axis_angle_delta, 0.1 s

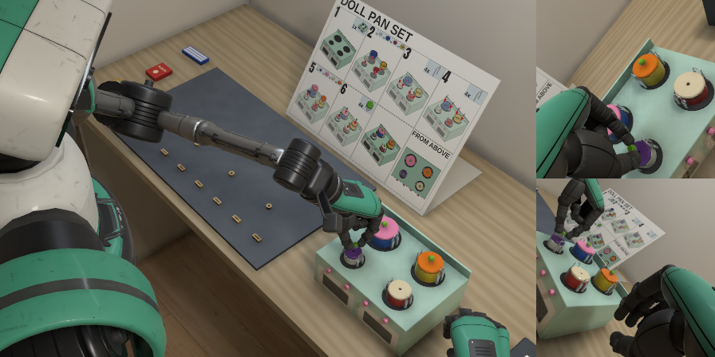R 538 -172 136, 21 46 -86, 36 79 50, 12, tips 15 33 124, 21 60 125, 4 61 125, -12 61 122, -28 63 109. L 489 58 127, 0 -1 -100, -100 5 0, 0, tips 15 -36 125, 16 -58 126, 7 -43 69, -10 -42 61, -21 -40 56. Base. Camera 99 -584 1029, 24 66 -71, 94 -34 0

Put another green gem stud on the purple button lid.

right position: 0.0 0.0 0.0; thumb: 0.0 0.0 0.0; index: 0.0 0.0 0.0; middle: 0.0 0.0 0.0; ring: 0.0 0.0 0.0; little: 0.0 0.1 0.0
left position: -0.2 0.1 -0.2; rotation: -0.42 0.91 -0.01 0.7; thumb: 0.1 -0.5 -0.2; index: 0.0 0.4 -0.1; middle: 0.0 0.0 0.0; ring: 0.0 0.0 0.0; little: 0.1 0.0 0.0
